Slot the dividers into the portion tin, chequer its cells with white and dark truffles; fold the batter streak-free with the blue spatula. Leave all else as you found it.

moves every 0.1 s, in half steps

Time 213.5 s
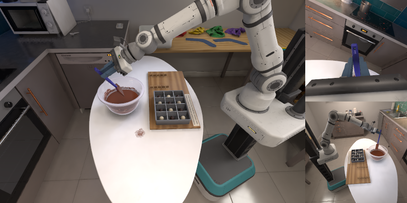C543 R445589391418556486460462583016e579520403

R511510461514462482500
R511512459517462481500
R513514460517462481500
R515516461517464481500
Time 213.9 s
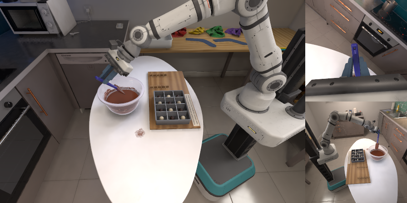C543 R448591383432568473435460564016e576522403

R517520462517464481500
R519522462519464482500
R520524465521466481500
R522528466522468479500
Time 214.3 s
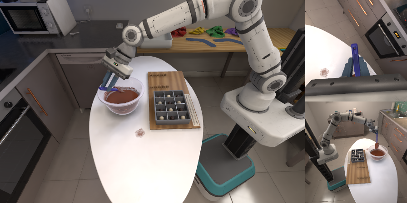C543 R452596375449581469416463540016e572525401

R522530464523468477500
R523534468523468477500
R525536469523470477500
R526540470523472477500
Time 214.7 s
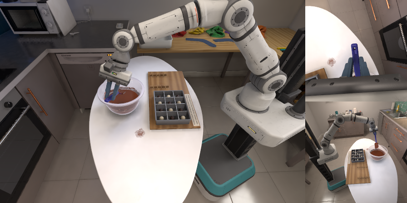C543 R457604368470592475405473515016e565531397

R528546466526472476500
R529550465526474476500
R530554463528474475500
R531554465528476475500
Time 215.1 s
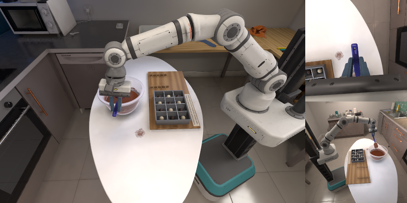C543 R463614361490599489401489492016e559540389

R526548472524480480500
R520536480517486486500
R513520490510492491500
hold
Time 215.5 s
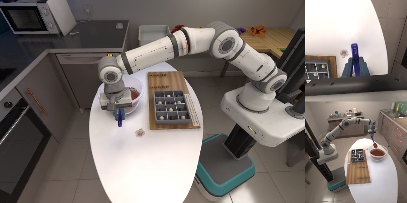C543 R466621357500600500401500483016e554548383

hold
hold
hold
hold
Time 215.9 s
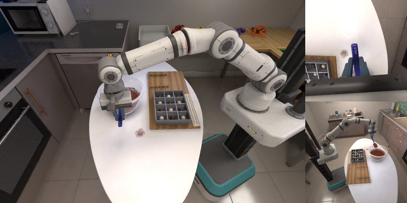C543 R466621358500600500401500483016e554548383

R500500500
R500502500
R501504498
R501506498
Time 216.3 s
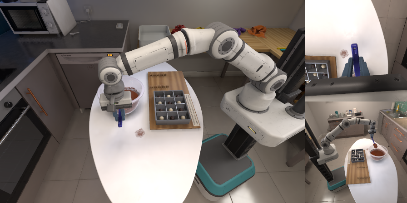C543 R466622357500600500401500483016e554548383

R501506498
R501506498
R501506498
R501506498
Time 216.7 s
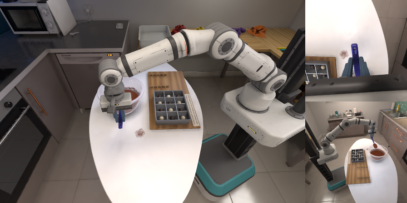C543 R466623357500600500401500483016e554549382

R501506498
R501506498
R501506498
R501506498
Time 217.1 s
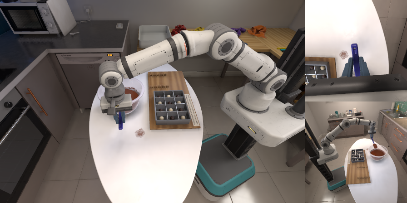C543 R466624357499600500401499483016e554549382

R501508498
R500498500500500500500
R500496500498500499500
hold
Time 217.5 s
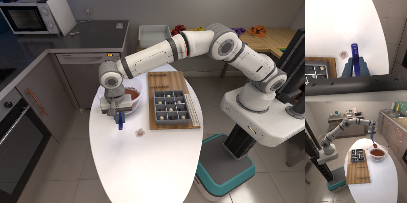C543 R466624356500600500401500483016e554549382

hold
hold
hold
hold
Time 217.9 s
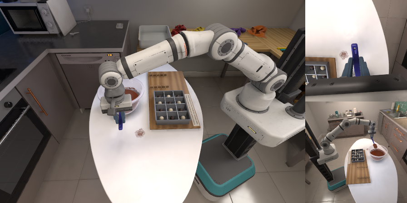C543 R466624356500600500401500483016e554549382

hold
hold
hold
hold
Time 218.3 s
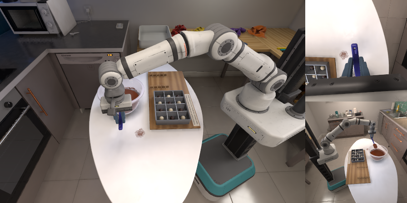C543 R466624356500600500401500483016e554549382

R503498493
R504496482
R507494470
R506492466
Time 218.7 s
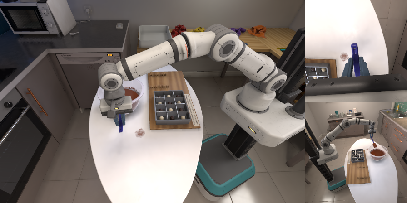C543 R467624352500600500401500483016e554550380

R507490464
R505488463
R505488463
R507490464
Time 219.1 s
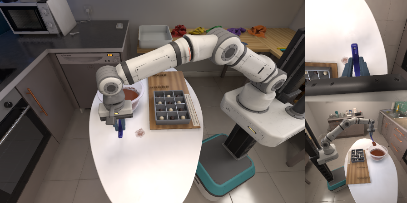C543 R468622345500600500401500483016e555551377

R506488461
R508490458500502500500
R507502455503510499500
R509518456504520500500
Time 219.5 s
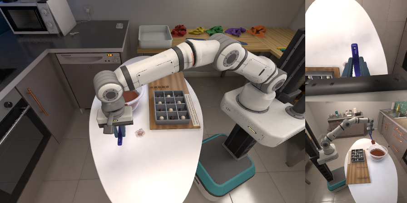C543 R469621336500600501401500488016e555554372

R508536451506532501500
R508550451508542501500
R510558457509548500500
R510558463510548498500
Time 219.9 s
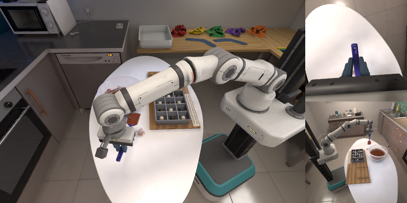C543 R471631326501600506402500518016e553562365

R512556473510548498500
R513558480510548498500
R516556488508548497500
R519556495509548495500
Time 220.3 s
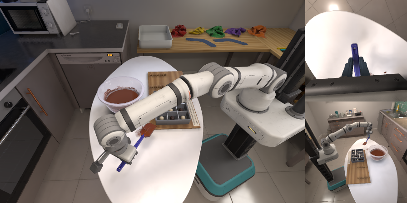C543 R474643322507599511414500550016e551573360

R523556503509548495500
R526556509507548494500
R531552514507544494500
R529548517505538493500
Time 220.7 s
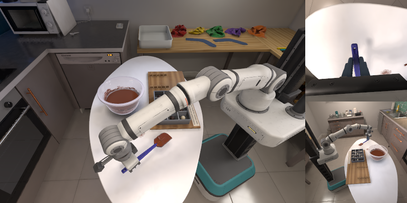C543 R480655324515598513434500575016e550577360

R522546514504526495500
R512544507502514496500
R505534502
R502522501500502500500
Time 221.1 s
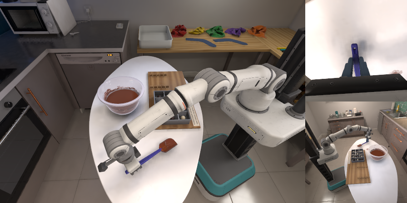C543 R482663326518598512442500581016e550579360

R502510501
hold
hold
hold
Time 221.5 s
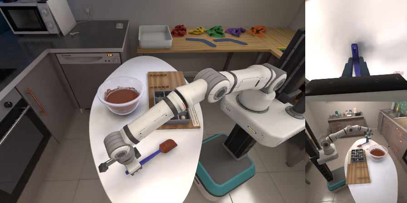C543 R482664326518598512442500582016e550579360

hold
hold
hold
R500502500
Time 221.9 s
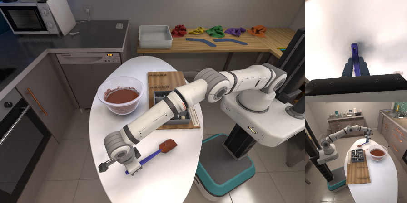C543 R482664326518598512442500582016e550579360

R500506500
R500508500
R500506500
R502506501501500498500
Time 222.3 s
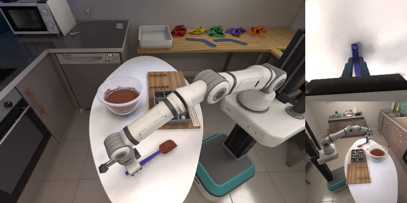C543 R482666326518598512442500582016e549580360

R502508501502500496500
R502508501503500497500
R500508500503500497500
R500508500502500496500
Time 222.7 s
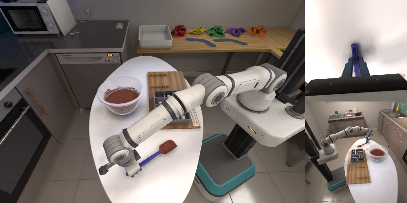C543 R482667326520597514442500582016e549584360

R500508500502500496500
R501508503
R500498500
hold
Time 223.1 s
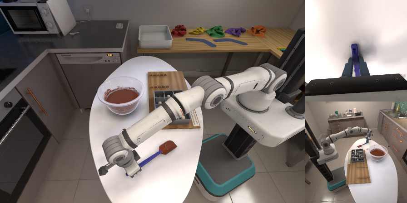C543 R482668326521597514442500582016e548586359

R500498500
hold
hold
hold
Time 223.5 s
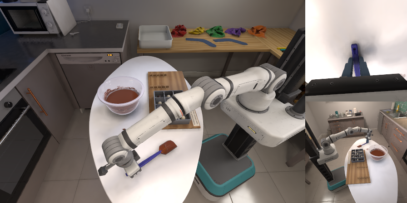C543 R482668326521597515442500582016e548587359

hold
R502498501500500500516
hold
hold
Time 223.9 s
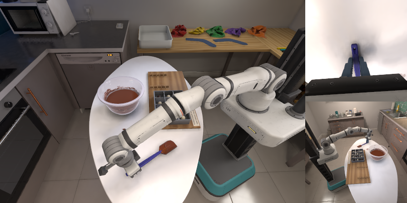C543 R482668326521597514442500582022e548586359

hold
hold
hold
R500496500
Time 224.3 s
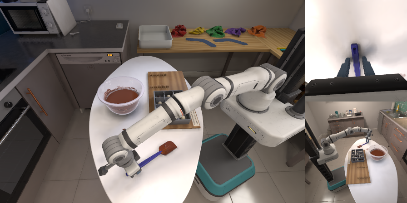C543 R482668326521597515442500582032e548586359

R500488500
R500474500
R502452501
R507434505
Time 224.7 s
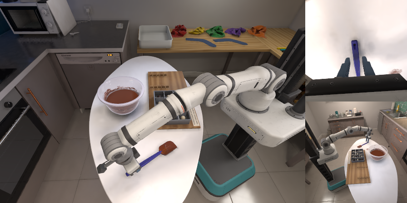C543 R482661326521597515442500582032e549583360

R519424511
R534422517
R543426521
R544434524
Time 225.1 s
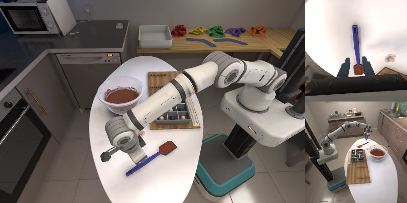C543 R489646329521597514442500582032e554564362

R533452519
R521468512
R511486505
hold
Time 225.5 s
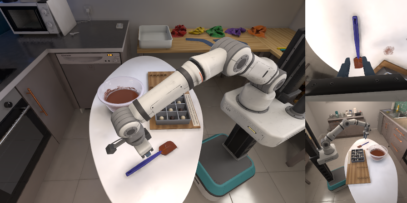C543 R493640332521597515442500582032e558554364

hold
hold
hold
hold
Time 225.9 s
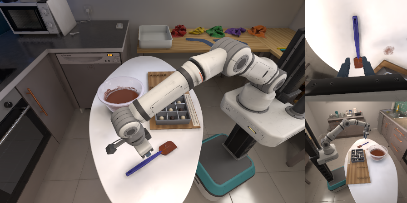C543 R493640331521597515442500582032e558554364

hold
hold
hold
hold
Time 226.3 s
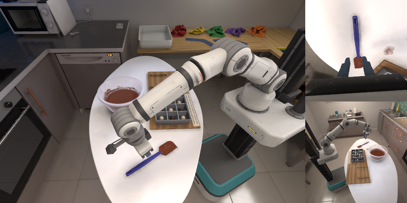C543 R493640331521597515442500582032e558554364

hold
hold
hold
hold
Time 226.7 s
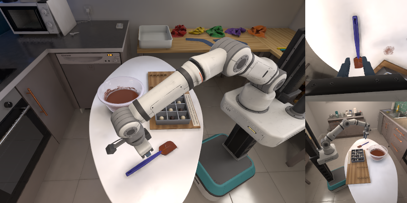C543 R493640331521597515442500582032e558554364

hold
hold
hold
hold
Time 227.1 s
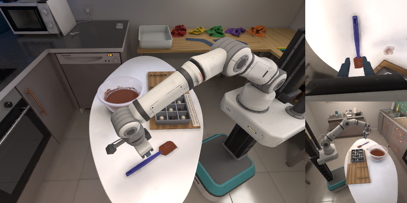C543 R493640331521597515442500582032e558554364

done
